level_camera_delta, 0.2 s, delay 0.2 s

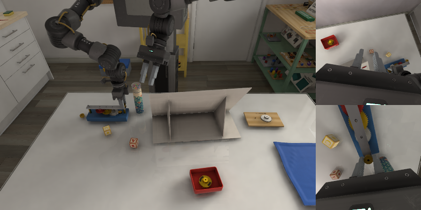R -215 668 798, 0 100 0, 11 0 99, 25. L -62 414 627, -31 81 -49, -85 0 53, 29. Base. Camera 758, -3 65 76, 100 5 0

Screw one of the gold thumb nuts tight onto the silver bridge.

R500500501500523500515 L500500500 B500500500
